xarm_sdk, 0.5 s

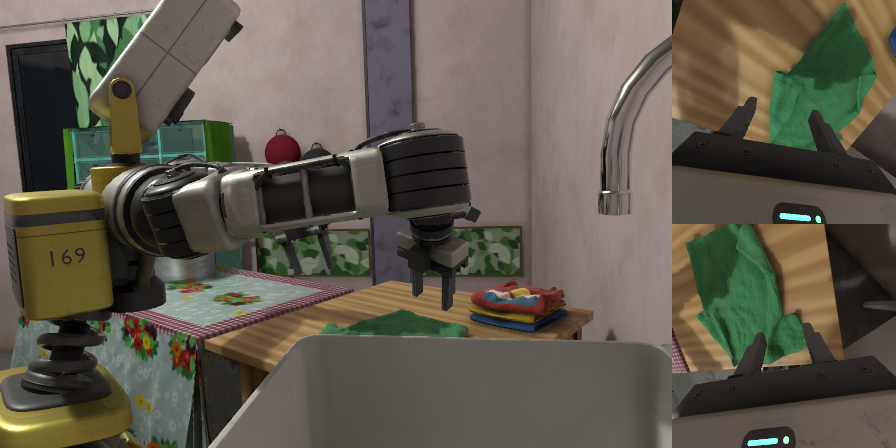R 474 -214 156, 28 30 -91, 18 -95 -26, 52. L 455 131 163, 26 -11 -96, 50 -84 23, 73. Base. Camera -187 -873 400, 57 81 -12, 81 -58 -5
right.set_servo_cartesian([473.9, -213.7, 156.1, -164.4, -18.5, 5.5])
right.set_gripper_position(398)
left.set_servo_cartesian([454.6, 130.6, 162.7, 166.7, -9.4, 33.2])
left.set_gripper_position(565)
base.move(0.0, 0.0, 0.0)

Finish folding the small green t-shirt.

right.set_servo_cartesian([469.9, -211.5, 137.6, -169.1, -15.5, 12.8])
right.set_gripper_position(375)
left.set_servo_cartesian([468.7, 123.0, 141.9, 168.3, -3.3, 52.1])
left.set_gripper_position(480)
